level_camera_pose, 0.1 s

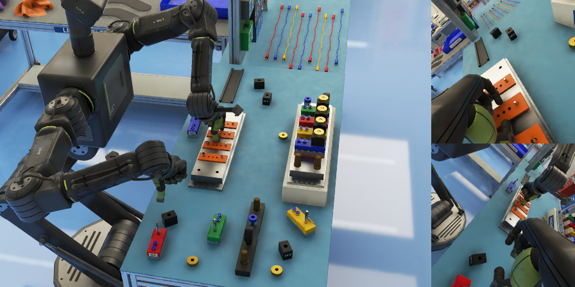R -157 988 1072, 1 100 1, 17 -1 99, 25, tips 16 19 107, 16 75 108, 6 43 74, -10 40 66, -21 39 60. L -21 1092 1430, 6 100 3, -23 5 -97, 16, tips 17 -25 107, 17 -67 108, 7 -44 65, -10 -42 58, -22 -42 52. Base. Camera 1122, -2 62 79, 100 3 0
R461747518501600501517499599025t500500500i500500500m500500500r500500500l500500500 L495773608506600503477505403016t500500500i500500500m500500500r500500500l500500500 B500500500

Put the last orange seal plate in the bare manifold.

R461747518501600501517499599026t500500501i500501500l501500499 L495774608506600503477504403001t499498499i500505498
